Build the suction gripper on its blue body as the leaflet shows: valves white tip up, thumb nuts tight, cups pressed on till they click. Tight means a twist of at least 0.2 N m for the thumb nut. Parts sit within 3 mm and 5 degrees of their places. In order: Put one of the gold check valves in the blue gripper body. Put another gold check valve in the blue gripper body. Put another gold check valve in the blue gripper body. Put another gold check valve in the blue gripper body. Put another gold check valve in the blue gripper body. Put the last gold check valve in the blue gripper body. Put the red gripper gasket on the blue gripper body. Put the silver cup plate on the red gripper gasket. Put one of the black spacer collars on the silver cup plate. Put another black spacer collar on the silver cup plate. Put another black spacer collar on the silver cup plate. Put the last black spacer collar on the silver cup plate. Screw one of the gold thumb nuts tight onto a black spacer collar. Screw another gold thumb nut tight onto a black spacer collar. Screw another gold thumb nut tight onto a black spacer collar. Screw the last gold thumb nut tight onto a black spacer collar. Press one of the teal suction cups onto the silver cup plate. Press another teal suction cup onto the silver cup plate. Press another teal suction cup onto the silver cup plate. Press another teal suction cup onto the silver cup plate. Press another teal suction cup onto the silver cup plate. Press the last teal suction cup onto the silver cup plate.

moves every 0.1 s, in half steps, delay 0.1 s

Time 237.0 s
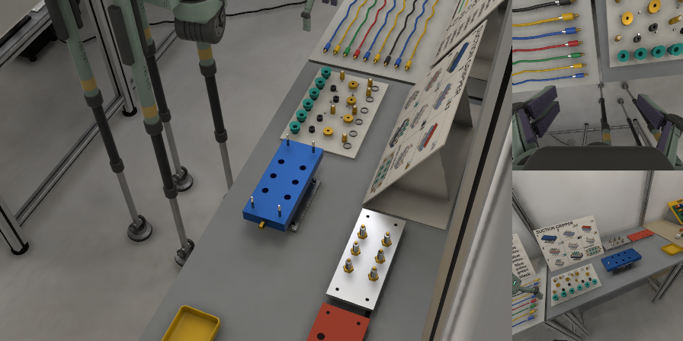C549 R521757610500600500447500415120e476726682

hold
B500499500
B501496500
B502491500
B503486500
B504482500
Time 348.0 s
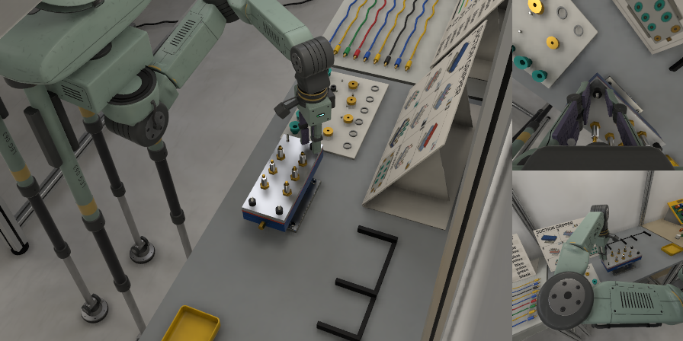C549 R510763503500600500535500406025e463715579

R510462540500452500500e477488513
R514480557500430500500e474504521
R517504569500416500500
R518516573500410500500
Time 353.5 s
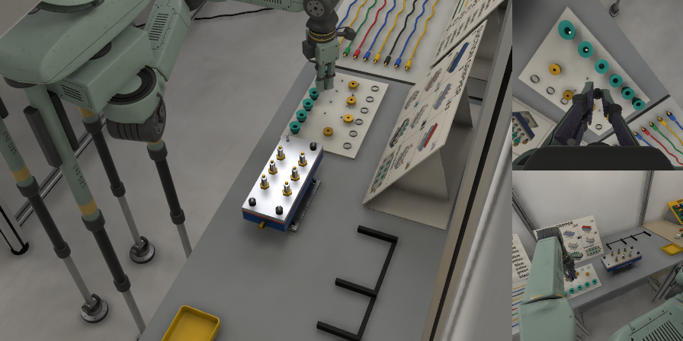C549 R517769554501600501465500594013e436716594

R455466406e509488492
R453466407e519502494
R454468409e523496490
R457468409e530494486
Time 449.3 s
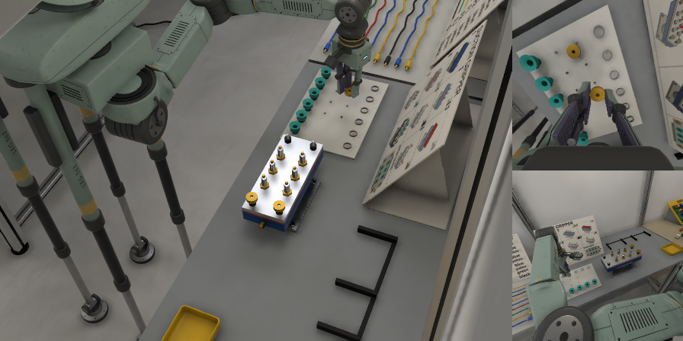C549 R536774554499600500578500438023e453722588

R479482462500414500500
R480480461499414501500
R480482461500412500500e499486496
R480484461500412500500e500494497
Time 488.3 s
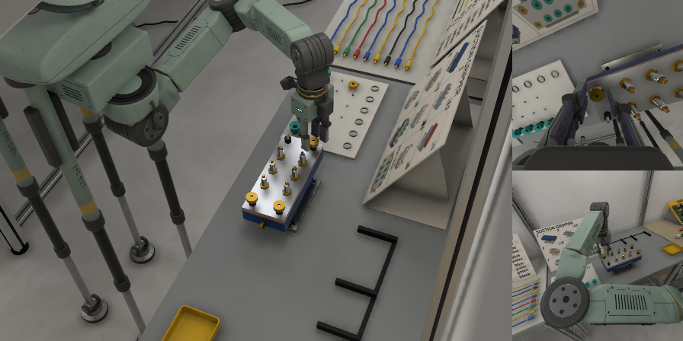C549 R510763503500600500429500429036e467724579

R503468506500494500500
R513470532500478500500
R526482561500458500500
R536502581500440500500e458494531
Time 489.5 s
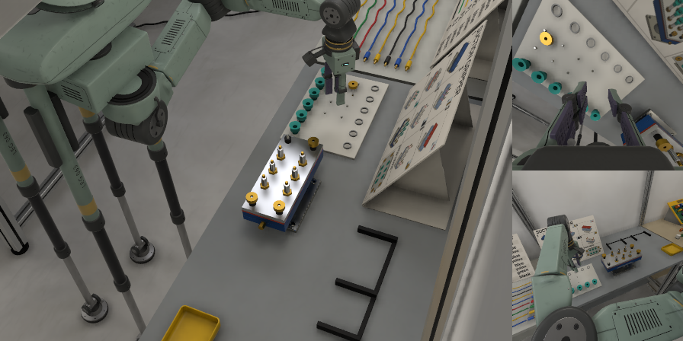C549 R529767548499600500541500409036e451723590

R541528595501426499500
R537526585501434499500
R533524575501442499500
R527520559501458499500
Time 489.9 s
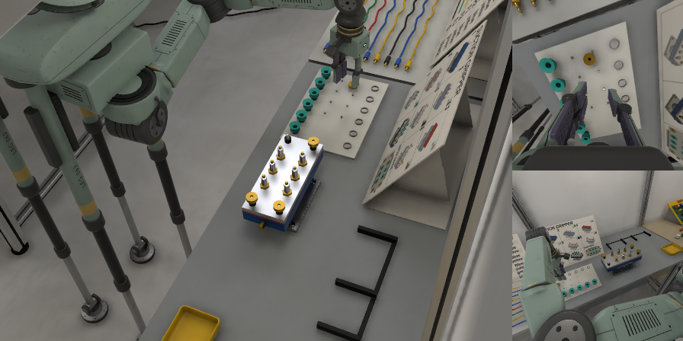C549 R538774568499600500581500442036e451725590

R521520546501472499500
R513520526501486499500
R507518510
R501510501
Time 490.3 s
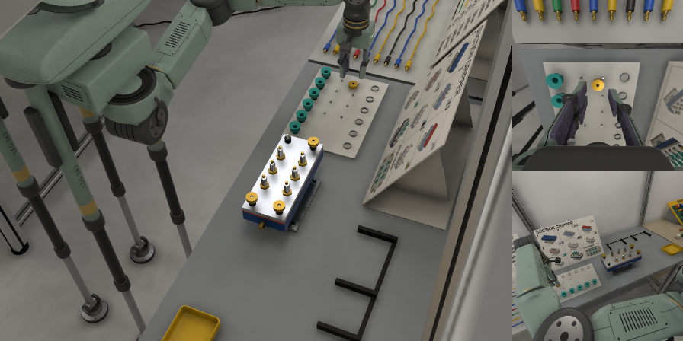C549 R542778577500600500591500458036e453727590

R500504500
R500502500500500500500
hold
hold
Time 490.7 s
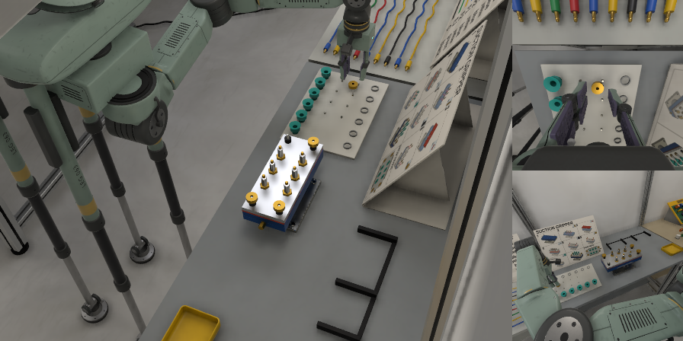C549 R542779577500600500591500458036e453727590

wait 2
R499510499
R500522497
R500530497
R500530500
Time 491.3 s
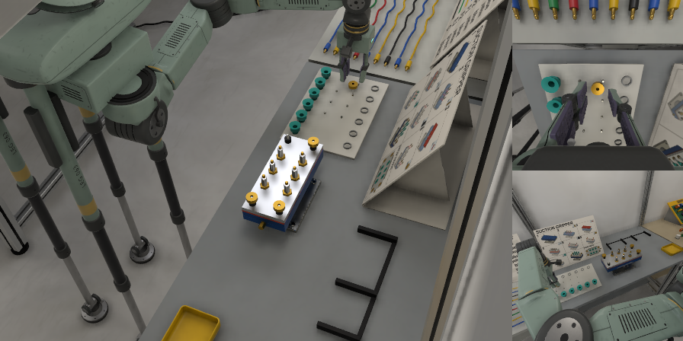C549 R542782576500600500591500458036e453729591

R499524501
R500516500
R500508500
hold
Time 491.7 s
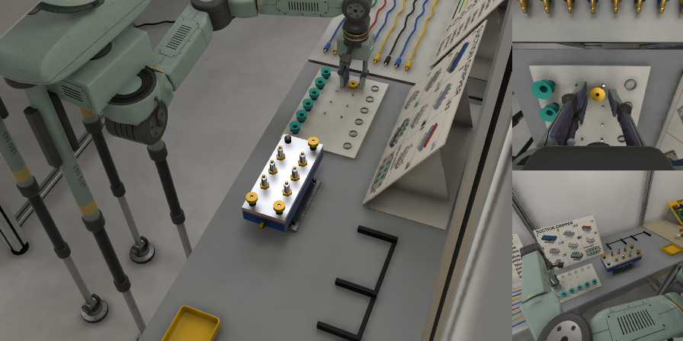C549 R542787576500600500591500458036e453731591

hold
R500498500500500500473
hold
hold
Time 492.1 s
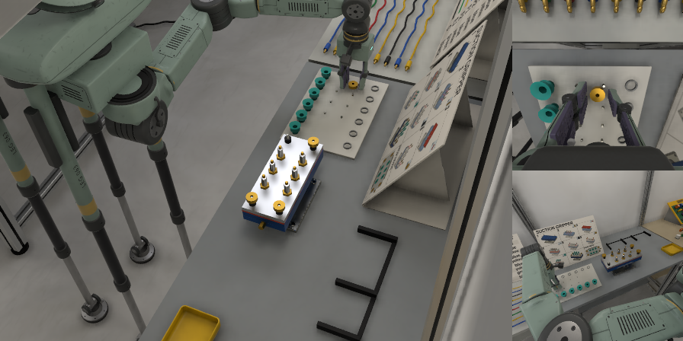C549 R541787576500600500591500458031e453731591

hold
hold
hold
hold
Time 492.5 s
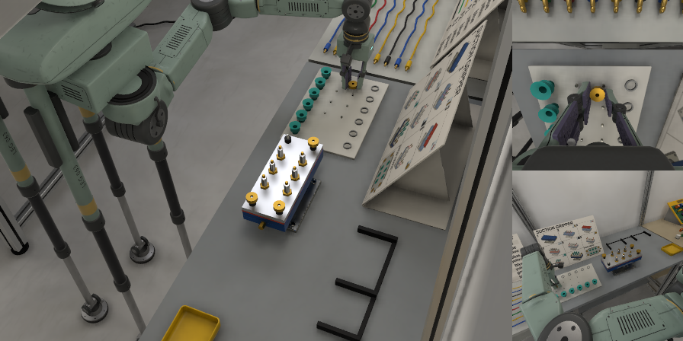C549 R541787576500600500591500458023e453731591

hold
hold
hold
R500484500
R499468499500498500500
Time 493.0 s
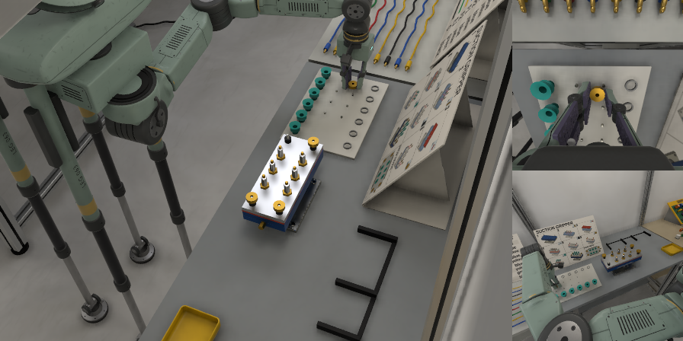C549 R541786576500600500591500458023e452730591

R493450490500490500500
R487444480500476500500
R476454465500450500500
R467472452500426500500e477460499
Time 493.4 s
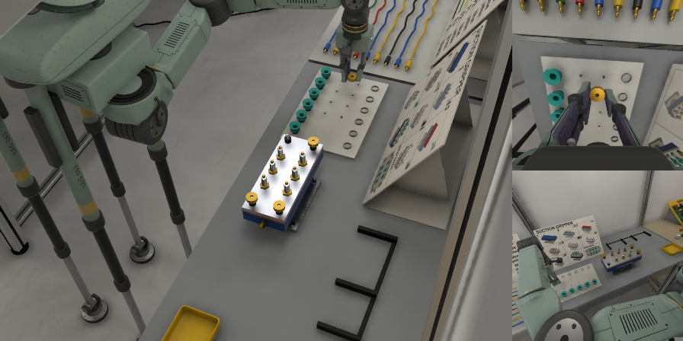C549 R539776573500600500596500471023e450724590

R463478445500416500500
R460478444499414501500
R460480444499412501500e484482501
R463480445499412501500e486488502
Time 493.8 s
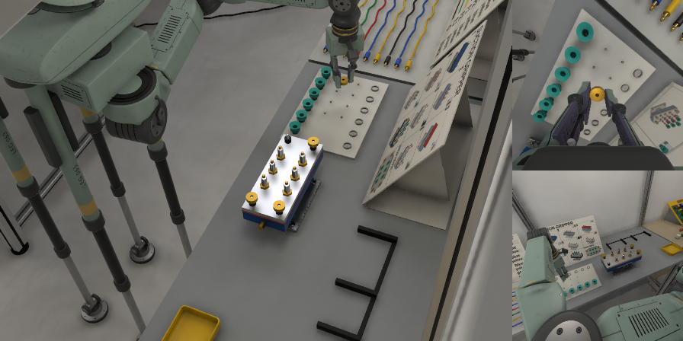C549 R531771561500600501595500532023e445717590

R464480446499414501500e490498504
R461480446499414501500e490494501
R460480444500412500500e493498501
R463478445500412500500e496496501
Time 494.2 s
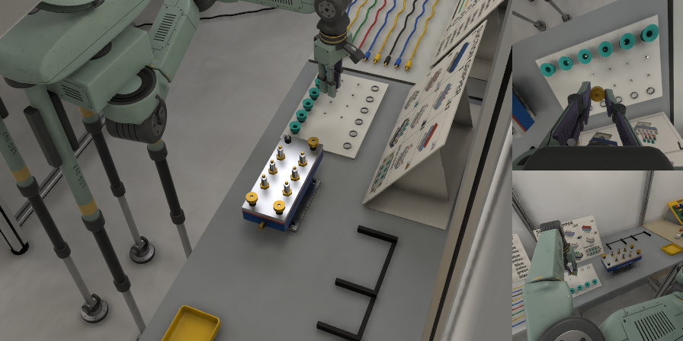C549 R523767550500600500556500583023e443715591

R463480445499412501500e501502501
R463480445499412501500e500492497
R463480445499412501500e502494496
R463478445499412501500e506496495
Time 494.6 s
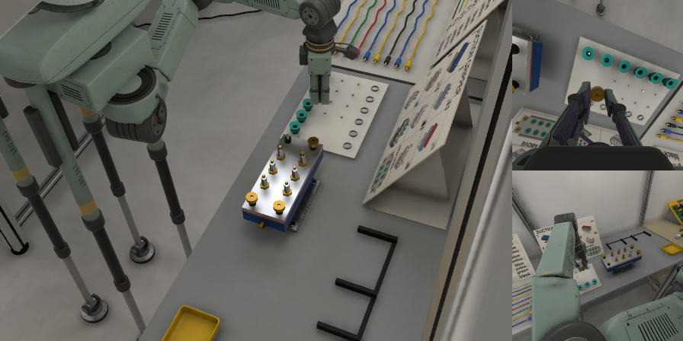C549 R515762537500600500494500600023e442714590

R463480447499414501500e513506496
R461480446500412500500e512500495
R463482445500414500500e515498492
R461482443500412503500e515490489
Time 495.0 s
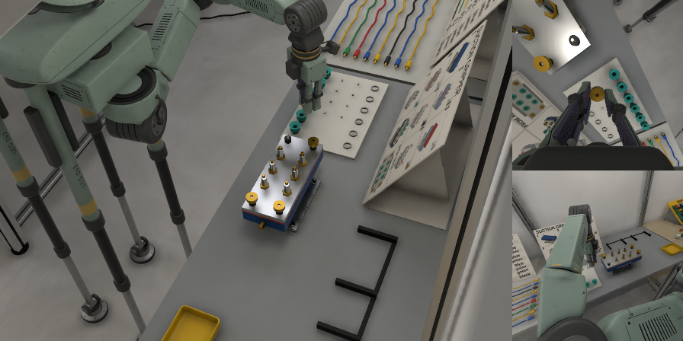C549 R506758526501600500435500576023e445714589

R461484443499412501500e519492488
R461488446499416501500e523502490
R468498453499434501500e520500490
R473506462499454501500e516500491
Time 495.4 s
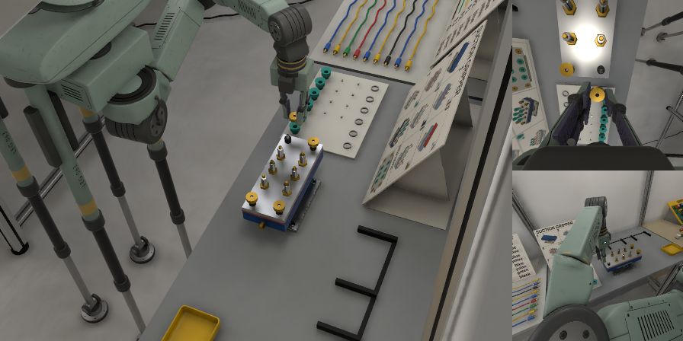C549 R498755514500600500403500524023e449713587

R484512477500476500500e512504495
R495514491
R499510499
R500504500
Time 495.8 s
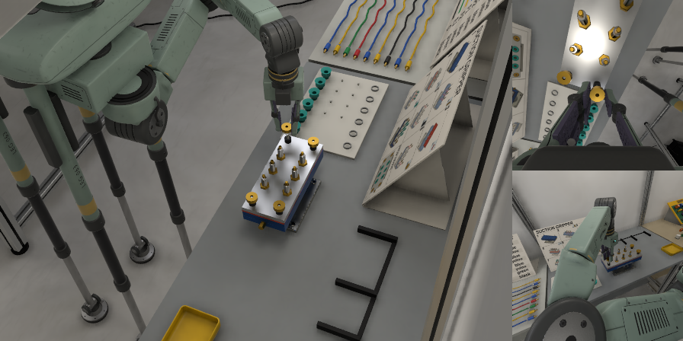C549 R495757510500600500400500508023e450713586

R500502500
hold
hold
hold
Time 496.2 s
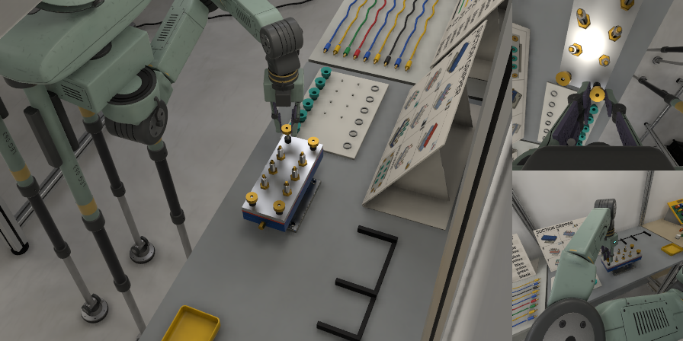C549 R495758510500600500400500508023e450714586

hold
R500506500
R500510500
R500512500
R500512500
R500512500
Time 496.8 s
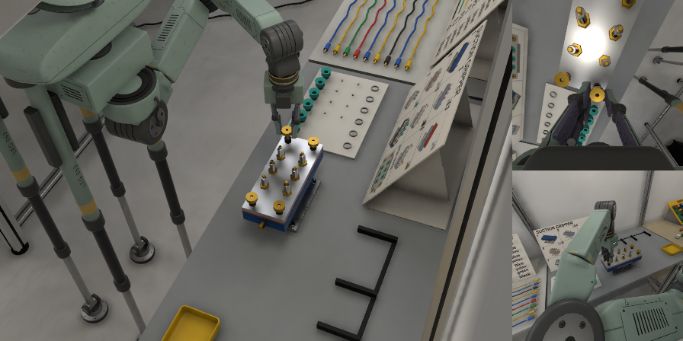C549 R495760510500600500400500508023e450714587

R500512500
hold
hold
hold
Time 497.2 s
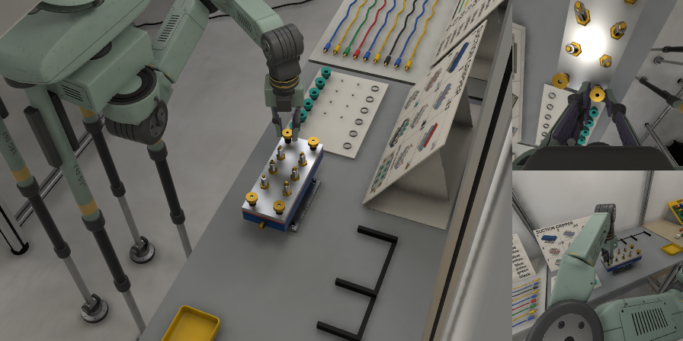C549 R495762510500600500400500508023e450715587

R499500499499526501500
R499500499499554501500
R499500499500578500500
R500500500500594500500e516524499
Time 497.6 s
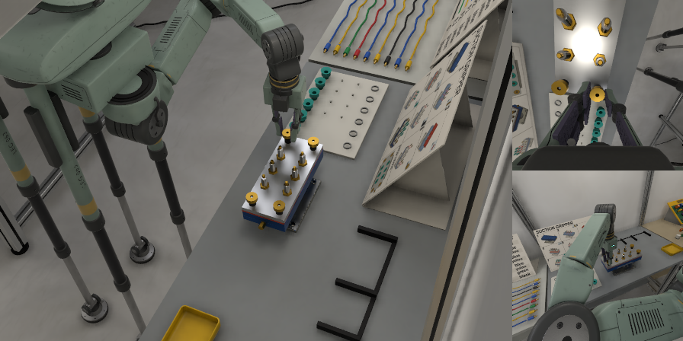C549 R495762510500600500409500542023e453720587

R500500500499604501500e508514500
R499500499499604501500e503504500
R499500499500604500500e500496497
R499500499500604500500e504506499
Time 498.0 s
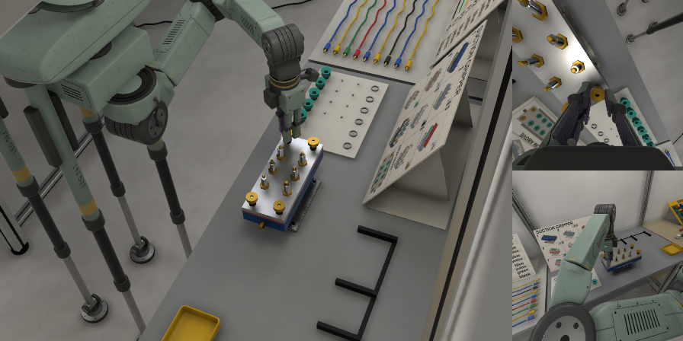C549 R496762510500600500464500593023e454721587

R499500499500604500500e501500499
R500500497500606500500e501500499
R500500497500604500500e501498499
R500500497500604500500e500498500
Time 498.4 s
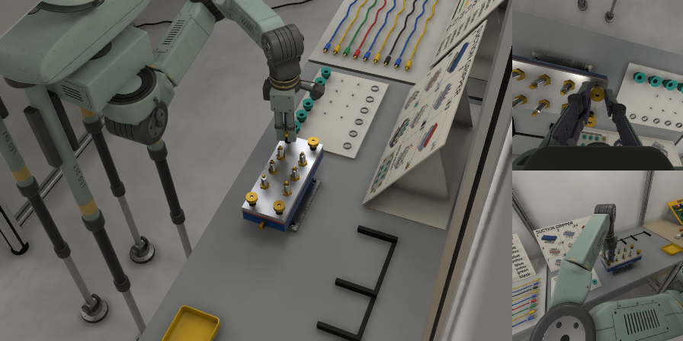C549 R496762510500600500540500592023e454721587

R499500499500602500500e504502496
R499500499500604500500e500498497
R499500499500606500500e501500499
R497500497500602500500e501498499
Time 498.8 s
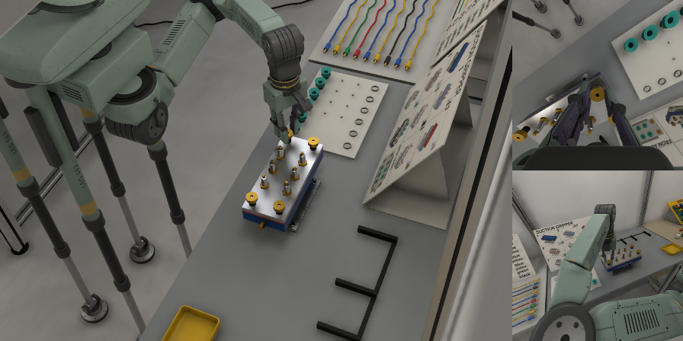C549 R496762510500600500593500538023e454722587

R497500497500604500500e500496497
R497500497500606500500e504502496
R497500497500602500500e500498500
R497500497500604500500e500498500
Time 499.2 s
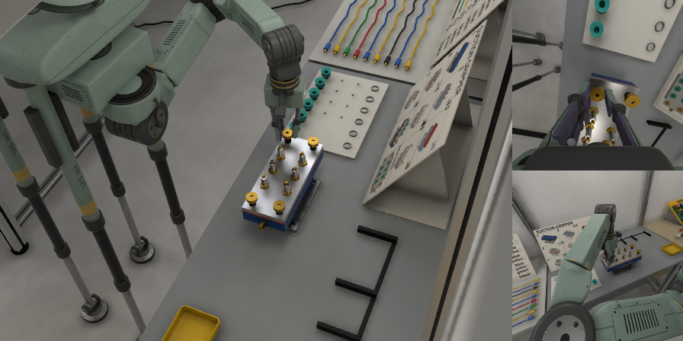C549 R496762509500600500593500463023e454721587

R497500497500606500500e500500500
R499500499499604501500e500502500
R499500499499602501500e501504501
R497500500500604500500e497496500
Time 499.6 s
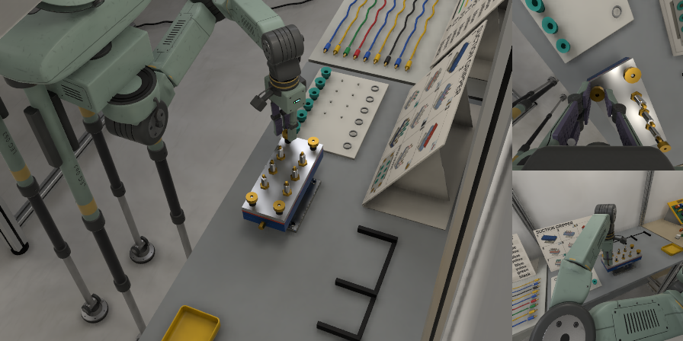C549 R496762509500600500539500408023e454722587

R497500500500602500500e500502500
R497500500500602500500e500502500
R499500499500604500500e500496497
R499500499500600500500e501504501
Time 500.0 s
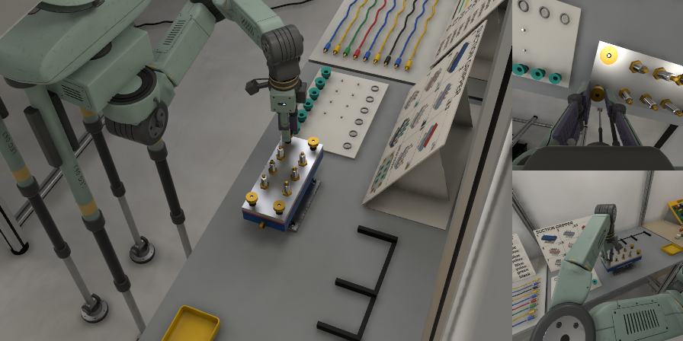C549 R495762510500600500465500406023e454721587

R499500499500584500500
R499500499501562501514e514522501
R499500499500532500509
R499500499500510500500
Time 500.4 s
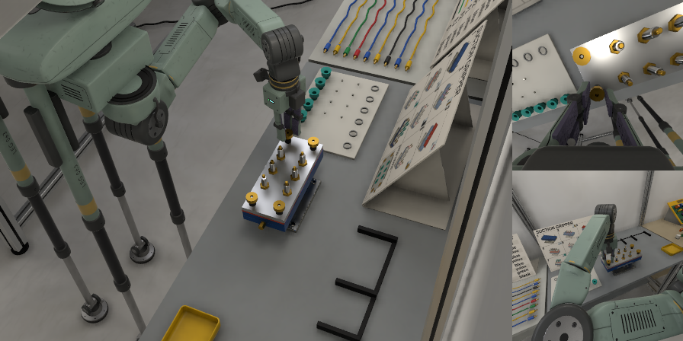C549 R495762509500600500426500433030e456725587

hold
hold
hold
R500500500500474500500
R500500500500444500500
